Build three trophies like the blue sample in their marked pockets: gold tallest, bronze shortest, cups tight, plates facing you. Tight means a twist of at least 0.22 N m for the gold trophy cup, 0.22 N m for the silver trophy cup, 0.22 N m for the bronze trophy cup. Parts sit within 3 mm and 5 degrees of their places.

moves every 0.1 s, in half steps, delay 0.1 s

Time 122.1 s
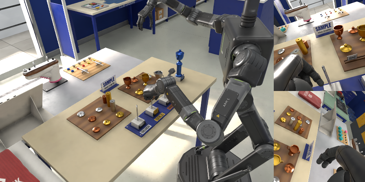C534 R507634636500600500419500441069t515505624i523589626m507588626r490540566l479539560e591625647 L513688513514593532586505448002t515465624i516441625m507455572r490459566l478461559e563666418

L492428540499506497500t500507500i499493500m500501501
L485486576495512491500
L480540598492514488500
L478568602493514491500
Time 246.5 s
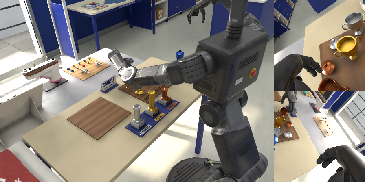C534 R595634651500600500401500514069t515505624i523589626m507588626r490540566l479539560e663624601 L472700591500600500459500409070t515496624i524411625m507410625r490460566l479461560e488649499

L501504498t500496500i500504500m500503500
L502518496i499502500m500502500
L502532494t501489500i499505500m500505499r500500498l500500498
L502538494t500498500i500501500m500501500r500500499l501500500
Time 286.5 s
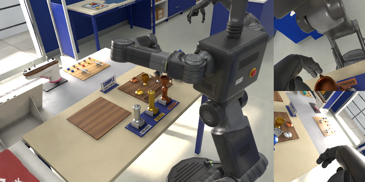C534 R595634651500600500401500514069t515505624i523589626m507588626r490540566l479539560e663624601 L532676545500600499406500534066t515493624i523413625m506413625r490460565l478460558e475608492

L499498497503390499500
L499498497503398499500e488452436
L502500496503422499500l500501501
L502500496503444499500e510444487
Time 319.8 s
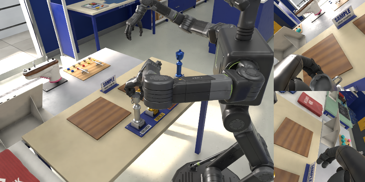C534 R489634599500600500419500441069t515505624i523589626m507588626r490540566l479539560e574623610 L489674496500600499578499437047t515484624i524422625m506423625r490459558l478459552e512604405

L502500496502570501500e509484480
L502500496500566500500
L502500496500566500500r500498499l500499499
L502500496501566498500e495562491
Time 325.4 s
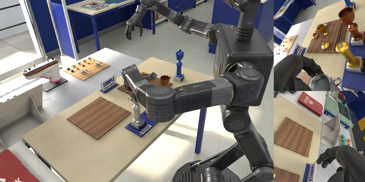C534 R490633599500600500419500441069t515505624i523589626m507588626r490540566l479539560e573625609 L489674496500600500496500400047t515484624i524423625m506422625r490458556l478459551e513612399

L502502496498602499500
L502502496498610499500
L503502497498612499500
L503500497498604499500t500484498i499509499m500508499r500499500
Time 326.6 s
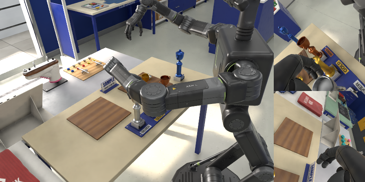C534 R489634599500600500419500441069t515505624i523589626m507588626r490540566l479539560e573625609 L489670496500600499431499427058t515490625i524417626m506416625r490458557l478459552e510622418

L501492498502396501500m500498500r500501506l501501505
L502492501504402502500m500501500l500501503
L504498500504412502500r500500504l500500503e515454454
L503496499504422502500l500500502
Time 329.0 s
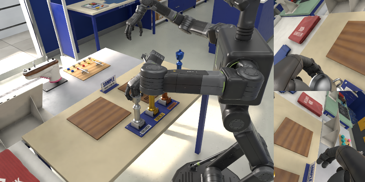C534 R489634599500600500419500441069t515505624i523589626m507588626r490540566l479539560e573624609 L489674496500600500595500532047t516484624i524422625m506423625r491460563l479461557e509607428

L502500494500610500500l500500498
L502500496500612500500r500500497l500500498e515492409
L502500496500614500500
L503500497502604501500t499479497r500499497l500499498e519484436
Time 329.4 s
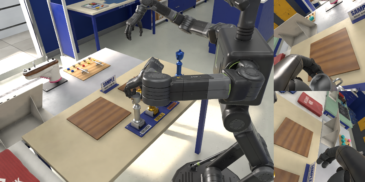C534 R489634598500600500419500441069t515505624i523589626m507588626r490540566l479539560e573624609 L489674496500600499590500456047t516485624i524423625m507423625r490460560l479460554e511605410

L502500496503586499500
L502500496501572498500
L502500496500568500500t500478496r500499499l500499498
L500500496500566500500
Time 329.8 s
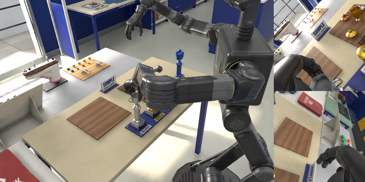C534 R489634599500600500419500441069t515505624i523589626m507588626r490540566l479539560e573624609 L489674496500600499550499413047t515485624i524423625m507423625r490459557l479459552e514602401

L500500496500564500500
Re498500499 L502500496501564498500r499499499e494570498
L503500497501572498500e493598506
Re500498500 L502502496501582498500e492604529
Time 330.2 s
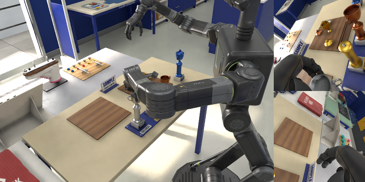C534 R489634599500600500419500441069t515505624i523589626m507588626r490540566l479539560e573624609 L489674496500600499505499400047t515485624i524423625m507423625r490458556l478459551e514609399

L502502496501594498500
L502502496500602500500
L503502499500610500500
L503502497498610499500e486500614
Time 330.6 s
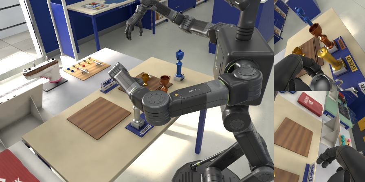C534 R489634599500600500419500441069t515505624i523589626m507588626r490540566l479539560e573624609 L489674496500600501441500419047t515485624i524423625m507423625r490458556l478459551e511624409

L503500497498596499500t500487498i499506500m500507499e492486605
L503498497498554499500t500498500i500501500m500501500
L502496494498520499500t500501500i500499500m500499500
L502490494t500501500i500499500m500499500
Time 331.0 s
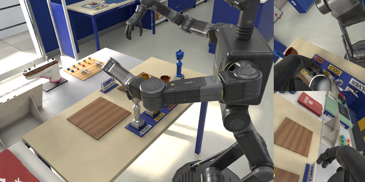C534 R489634599500600500419500441069t515505624i523589626m507588626r490540566l479539560e573624609 L489674496501600501408501460049t514486624i524422625m507422625r490458556l478459551e510623427

L502482496497482501500t500502500i500498500m500498500
L503476499499436502500t500502500i500497500m500498500e502490434
L502474496499396502500t500507500i500492500m500493500r500501502l500501501e506484394
L502480494502380501500m500492500r500501504l500501503e515484384
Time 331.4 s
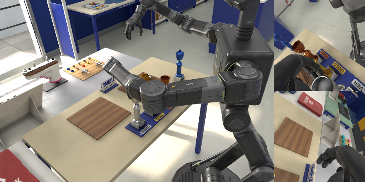C534 R489634599500600500419500441069t515505624i523589626m507588626r490540566l479539560e573624609 L489671496500600499423499436054t514488624i524419625m507419625r490458556l478459551e510622422

L502488496503384499500t501504500l501503504e518468403
L503490499504398500500m500499500r500501506l501501505e518454427
L503496499503410499500i499500500e516454448
L501492503502420501500r500501505l501500503
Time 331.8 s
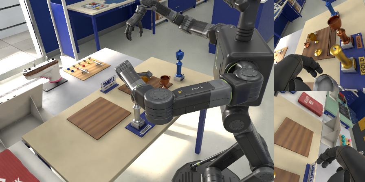C534 R489633598500600500419500441069t515505624i523589626m507588626r490540566l479539560e573625609 L489669495500600499490499401065t515493624i524413625m507412625r490459562l479461556e513616402

L503502499502424501500r500500502l500500502
L503498499502428501500r500500502l500500502e505470493
L503498497502428501500e500488504
L503498497500424500500
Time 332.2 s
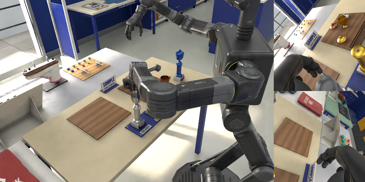C534 R489634599500600500419500441069t515505624i523589626m507588626r490540566l479539560e574624609 L489669496500600500541500409065t515493624i523413625m507413625r490460566l478461559e515607397

L503494499502416501500
L501498498500410500500
L500502500500398500500
L500504500500386500500e479504591
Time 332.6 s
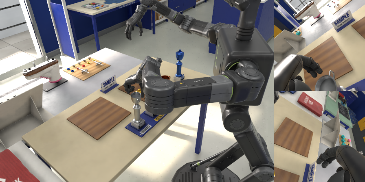C534 R489634599500600500419500441069t515505624i523589626m507588626r490540566l479539560e573624609 L489669495500600500586500449065t515493624i523413625m507413625r490460566l478461559e513606402

L503512499500376500500
L503520497498376499500t500498500i500502500m500502500e487518616
L503524497498414499500t500493500i500508500m500507500
L503520497497460501500t500488500i500512500m500512500
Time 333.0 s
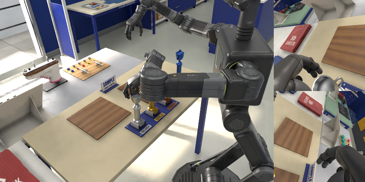C534 R489634599500600500419500441069t515505624i523589626m507588626r490540566l479539560e573624609 L489672496500600501595500530063t515492624i523415625m507414625r490460566l478461559e509609422

L502512494t500489500i500512500m500512500
Lt500494500i500506500m500510500
Lt500494499i500501500m500501499r500500499
L503500497500504500500t500485498i499504499m499503498r500500497l501500498
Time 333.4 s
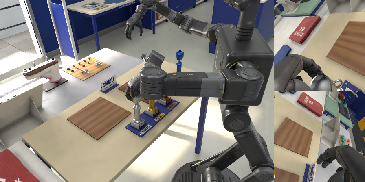C534 R489634598500600500419500441069t515505624i523589626m507588626r490540566l479539560e573624609 L489674496499600500593501538049t516487625i524424625m507424626r490460566l478461559e509611427

L503502499500540500500t501477496i499508499m499506497
L502500496498588499500m499508497r500500497l501499497
L501500494499618497500t500478496i499513498m500511498r500500497e511486394
L501500494501624498500l501500498
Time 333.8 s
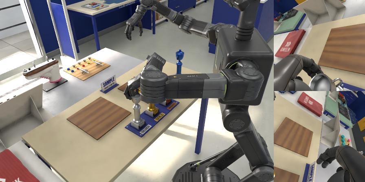C534 R489634599500600500419500441069t515505624i523589626m507588626r490540566l479539560e573624609 L489674496500600499600500499047t516484624i524423625m506423625r490460563l479460556e509610420

L502500494502616501500r500500497l500500498e520488413
L503500497502602501500i499512498l500500498
L503502497500592500500e514476462
L502502496501582498500r500499497l500499498
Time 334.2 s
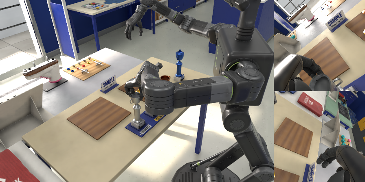C534 R489634599500600500419500441069t515505624i523589626m507588626r490540566l479539560e573624609 L489674496500600500570500429047t516484624i524423625m506423625r490460560l479460554e513607402

L500500496501572498500
L500500496501568498500
L502500496502570501500r500499499l500499499e496554498
Re500498500 L502500496500576500500e494588504
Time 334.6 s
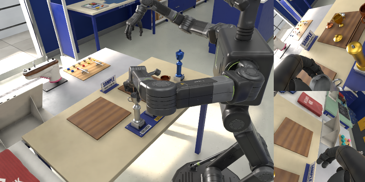C534 R489634599500600500419500441069t515505624i523589626m507588626r490540566l479539560e573624609 L489674496500600500526500403047t516485624i524423625m506423625r490459557l478459552e514606399

L502502494500580500500
L501502494499586497500r500499499l500500499
L502502496498596499500
L501502498498610499500
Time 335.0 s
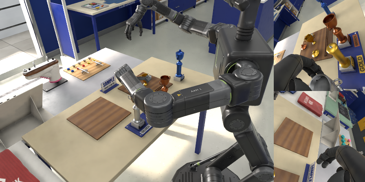C534 R489634599500600500419500441069t515505624i523589626m507588626r490540566l479539560e573624609 L489674496500600500468500405046t515484624i524423625m506423625r490458556l478458551e513620402

L501502498498618499500e485510617
L503502497498616499500t500483497i499509499m500508498
L502500496498576499500t500494500i500503500m500503500
L502498496t500501500i500499500m500499500
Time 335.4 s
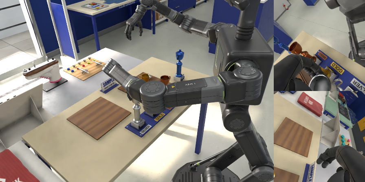C534 R489634599500600500419500441069t515505624i523589626m507588626r490540566l479539560e574623610 L489674496500600501410501456047t515485624i524423625m506423625r490458556l478458551e510623423

L502492494t500501500i500499500m500499500
L502486494499494502500t500502500i500498500m500498500
L502478496499456502500t500502500i500498500m500498500e500488454
L501474498499416502500t500505500i500495500m500495500r500501502l500501501e502482414
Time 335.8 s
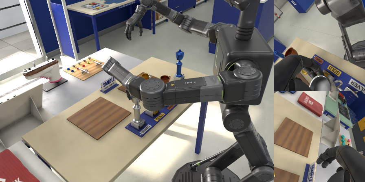C534 R489634598500600500419500441069t515505624i523589626m507588626r490540566l479539560e574624610 L489673496500600500410500457052t515487624i524421625m506420626r490458556l478458551e510623427

L502476496500394500500t500506500i500493500m500492500r500503503
L502484496503390499500i500493500m500494500r500502506l500501504
L501488498503396499500i500496500m500497500l501501503
L503496499502402501500i500499500l501501506e517452435
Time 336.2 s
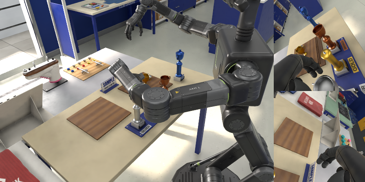C534 R489633598500600500419500441069t515505624i523589626m507588626r490540566l479539560e573624609 L489669495500600499461499408065t515493625i524413626m506413626r490460561l478460553e511620408

L504496502502410501500m500501500r500500502
L503496499504422502500r500500502l501501504
L503498499502430501500r500500502l500500502e507450488
L503496497502430501500r500500502e505442504
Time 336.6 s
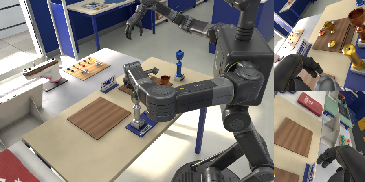C534 R489634599500600500419500441069t515505624i523589626m507588626r490540566l479539560e573624610 L489669496500600500521500402065t515493624i524413626m506413626r490460564l479461559e514610398

L503496499500430500500r500500502l500500501
L503500497501428498500
L501496498500424500500
L501498498502412501500e487494545
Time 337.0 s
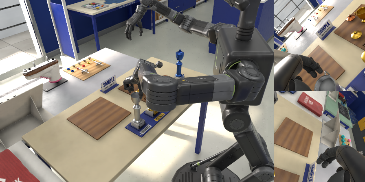C534 R489634599500600500419500441069t515505624i523589626m507588626r490540566l479539560e573624610 L489669495501600500566499424065t515493624i524413626m506413626r490460566l479461560e514602399

L500498500502402501500
L502500501500394500500e482494588
L503506499500390500500
L501516498498388499500e487512606
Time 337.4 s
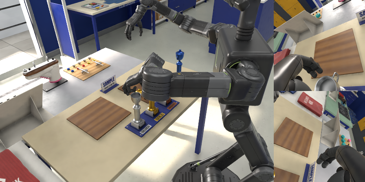C534 R489634599500600500419500441069t515505624i523589626m507588626r490540566l479539560e573624609 L489670496500600501599500484065t515493624i524413626m506413626r490460566l479461560e512601411

L503524497498400499500t500497500i500503500m500503500
L503522497498436499500t500491500i500509500m500509500
L504516495t500488500i500512500m500512500
L502508494t500489500i500512500m500512500
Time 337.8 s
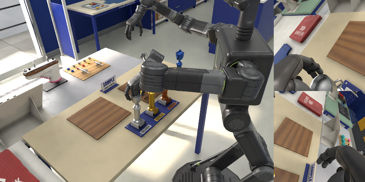C534 R489634599500600500419500441069t515505624i523589626m507588626r490540566l479539560e573624609 L489674496500600500591500541054t515488625i524419626m506419626r490460566l479461560e510605428

Lt500501500i499500500m500500499
Lt500491499i499501500m500502499r500500499l500500498
Lt501482497i499505499m500505498r500500497l501500497
Lt501478496i499509498m500509498
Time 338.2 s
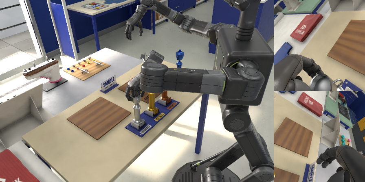C534 R489634599500600500419500441069t515505624i523589626m507588626r490540566l479539560e573624609 L489675496500600500591500541049t515486625i524422626m506422625r490460565l478461559e510606429

Lt501481496r500500497l501499497
L502498496500506500500t501478496i499513498m500513497r500500497
L502498496500544500500l500500498
L502498496500584500500t500478496r500500497l500500498e503484432
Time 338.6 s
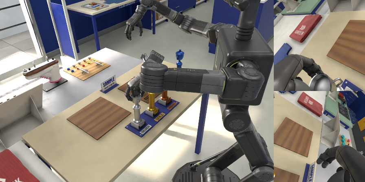C534 R489634599500600500419500441069t515505624i523589626m507588626r490540566l479539560e573624609 L489675496500600500593500536047t516484624i524423625m506423625r490460561l479460555e510606429

L502498496500606500500i499511498m500511497l500500498
L502498496502612501500r500499497l500499498e513490403
L502500496502612501500
L503500497500608500500e518488427
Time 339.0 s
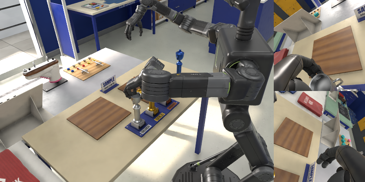C534 R489634599500600500419500441069t515505624i523589626m507588626r490540566l479539560e573624609 L489675496500600500593500464047t516485624i524423625m506424625r490460558l479460553e511603412

L503500497500592500500r499499498l500499498e515474459
L502500496501578498500
L502500496501568498500
L502500496503564499500r500498499
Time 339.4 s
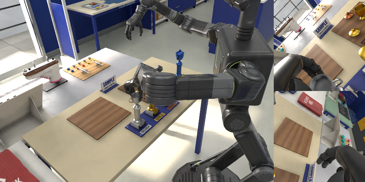C534 R489634599500600500419500441069t515505624i523589626m507588626r490540566l479539560e573624610 L489675496500600499554499416047t516485624i524423625m506423625r490459556l478459551e514599402

L502500496502562501500e498534490
L502500496500562500500e494570489
L502500496500564500500e491594496
L502500496501574498500e492606514
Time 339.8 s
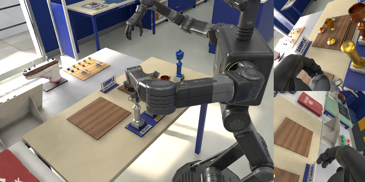C534 R489634599500600500419500441069t515505624i523589626m507588626r490540566l479539560e573624609 L489675496500600500513500401047t516485624i524423625m506423625r490457556l478459551e514606400

L502500496501586498500
L502500496498596499500
L502502496498604499500
L503502497498610499500
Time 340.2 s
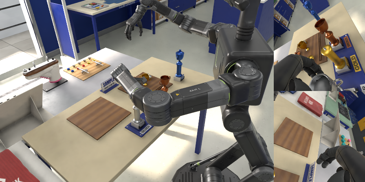C534 R489634599500600500419500441069t515505624i523589626m507588626r490540566l479539560e573624610 L489675496500600500453500412047t515485624i524423625m506423625r490457556l478459551e512622406

L503502497498612499500t500478496m500511498e488498619
L503500497498584499500t500490499i500505500m500505499
L502498496498542499500t501500500i500499500m500501500
L501494494t501501500i500499500m500499500
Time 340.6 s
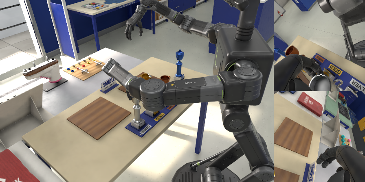C534 R489634599500600500419500441069t515505624i523589626m507588626r490540566l479539560e573624610 L489675496501600501409501460047t514485624i524423625m506423625r490457556l478459551e510623426

L501488494t501501500i500498500m500499500
L502480496499468502500t500502500i500498500m500498500e497482471
L503474499499420502500t500503500i500497500m500497500
L502476496499388502500t500507500i500493500m500492500r500501502l501502502
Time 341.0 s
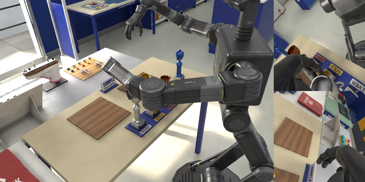C534 R489634599500600500419500441069t515505624i523589626m507588626r490540566l479539560e573624609 L489672496500600500415500448053t515488624i524420625m506420625r490457556l478459551e509621425

L502480496502380501500t500505500m500492500r500502506l500502505e518478386
L502488496503388499500i499496500r500501505l500501504e519458410
L503492499503402499500m500499500r500501503l500499504e518450434
L504496502502414501500m500501500r500502503l501500504e515448459
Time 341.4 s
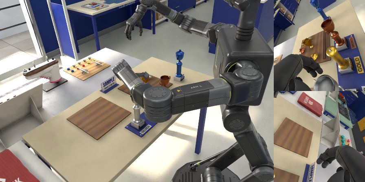C534 R489633598499600500419500441069t515505624i523589626m507588626r490540566l479539560e573624610 L489670495500600499478499402065t515493624i524414625m506412625r490459561l478460555e512616404

L504496502502422501500r500502504l501501504
L503500497502426501500r500501503
L501492498502430501500r500500502e504456500
L503498497502430501500r500499501e498488504
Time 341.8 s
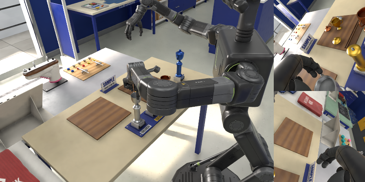C534 R489634599500600500419500441069t515505624i523589626m507588626r490540566l479539560e573625609 L489669496500600500532500405065t515493624i523414625m506413625r490461565l479461559e515605398

L503500499500424500500r500499501
L501502498500418500500
L500496500502414501500
L503498499502400501500
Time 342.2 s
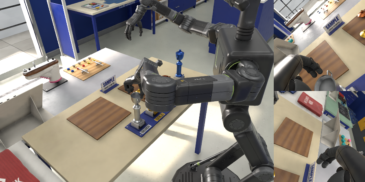C534 R489634599500600500419500441069t515505624i523589626m507588626r490540566l479539560e573624609 L489670495500600500577500436065t515493624i523414625m506413625r490460566l479461559e514603401

L503504499500384500500e480500594
L503514499500376500500
L501520498497380501500t500498500i500502500m500502500e487522616
L503522497498418499500t500492500i500508500m500508500e494522585
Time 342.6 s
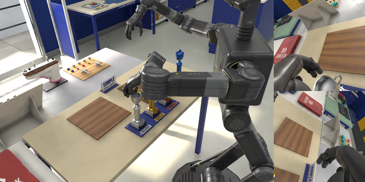C534 R489634599500600500419500441069t515505624i523589626m507588626r490540566l479539560e573624610 L489672496500600501599500511065t515493624i523414625m506413625r490460566l479461559e510604417

L503518497498466499500t500488500i500512500m500512500
L502510494t500488500i500512500m500512500
Lt500499500i500505500m500505500
Lt500497499i500501499m500501499
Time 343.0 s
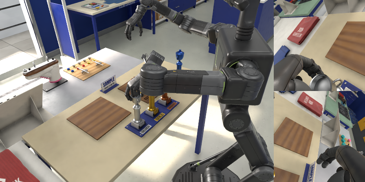C534 R489634599500600500419500441069t515505624i523589626m507588626r490540566l479539560e573624609 L489675496500600501593500536049t515487625i524424626m506423626r490460566l479461559e509607427

L503502499498506499500t500487498i499504499m500504498r500500498l500499498
L501502498500544500500t501478497i499508499m500507498r500500497l500500497
L502500496500590500500t501478497i499510499m500509498l501500497e504490424
L502500494500618500500t501478496i499512498m500511497r500500497l501500498
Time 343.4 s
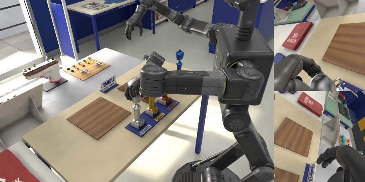C534 R489634599500600500419500441069t515505624i523589626m507588626r490540566l479539560e573624609 L489675496500600500599500516047t516485624i524423625m506423625r490460563l479461557e509607425

L502500494500624500500m500512497r500500497l501499498e517488399
L502500494500612500500l500500498
L502500496502598501500t500478496r500500497l500500498e518484438
L502502496501588498500
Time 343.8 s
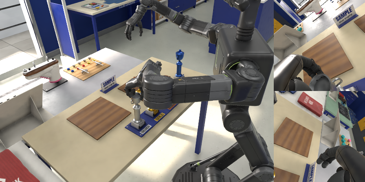C534 R489634598500600500419500441069t515505624i523589626m507588626r490540566l479539560e573624609 L489675496500600499580500440047t516485624i524423625m506423625r490460560l479460555e512605406

L502502496501578498500r500499497l500499498e509482480
L502500494500570500500
L501500494502566501500
L500500496503564499500r499499499l500499499e497558488
